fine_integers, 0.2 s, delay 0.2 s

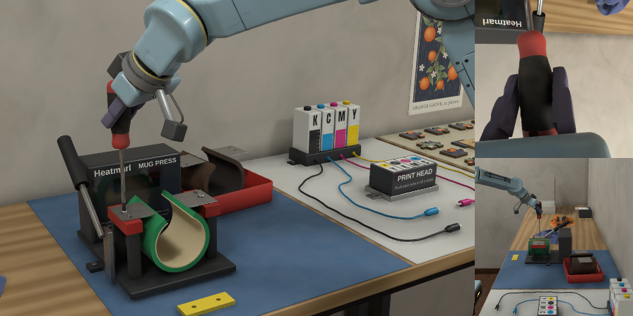R 462 471 264, 58 33 -74, -51 86 -2, 33. Camera -409 760 497, 83 -47 -31, -49 -87 0
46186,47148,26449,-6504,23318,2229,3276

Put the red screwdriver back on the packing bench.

45946,46478,27618,-6811,23249,2357,11
